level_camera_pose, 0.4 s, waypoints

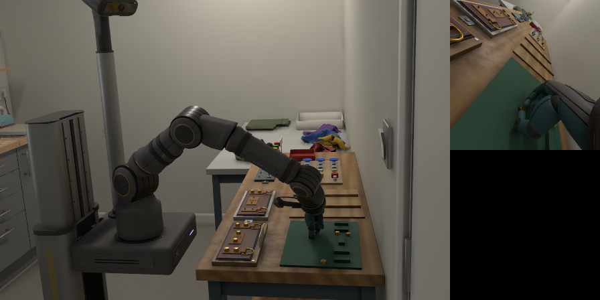R 209 542 1296, 0 100 0, 43 0 90, 3, tips 15 27 90, 15 49 92, 5 37 59. Base. Camera 546, -1 22 98, 100 6 0
R552635574500600500543500590003t500500500i500500500m500500500 B500500500

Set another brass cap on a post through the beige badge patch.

R552635574500600500543500590000t501503499i500498499m500500498
